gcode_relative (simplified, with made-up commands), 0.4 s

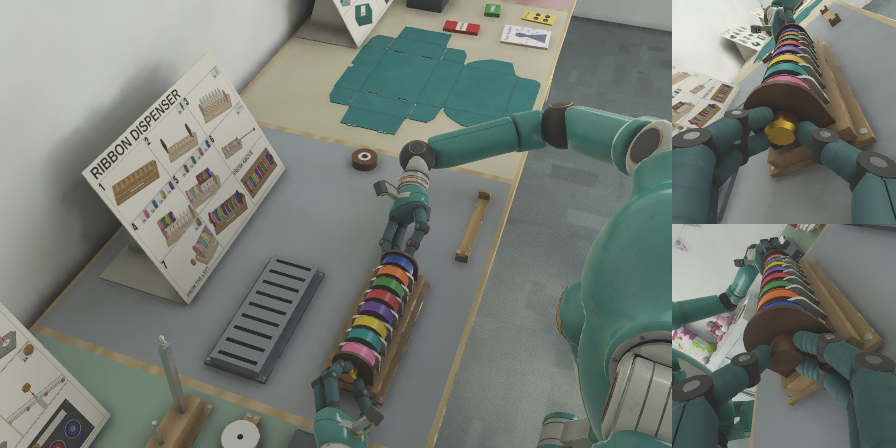R 461 -108 835, -19 96 -21, 64 -4 -77, 15, tips 0 -16 145, 12 15 146, -12 17 146. L 455 174 833, 24 -95 -18, -74 -6 -67, 18, tips 0 18 144, 12 -17 146, -12 -18 146. Base. Camera 235 762 1750, 28 -68 -68, -93 -37 -1

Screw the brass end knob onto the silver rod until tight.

T1 G91 G1 X-0.7 Y0.4 Z0.5 A0.0 B-4.2 C-0.1 S0.0
T1 M100 (thumb) 0.0 4.0 -3.0
T1 M100 (index) 0.0 -3.1 -1.0
T1 M100 (middle) 0.0 -3.1 -2.0
T2 G91 G1 X0.0 Y-0.4 Z0.3 A-0.3 B3.4 C0.0 S18.6
T2 M100 (thumb) 0.0 24.7 11.2
T2 M100 (index) 0.0 -18.7 7.0
T2 M100 (middle) 0.0 -19.6 7.0
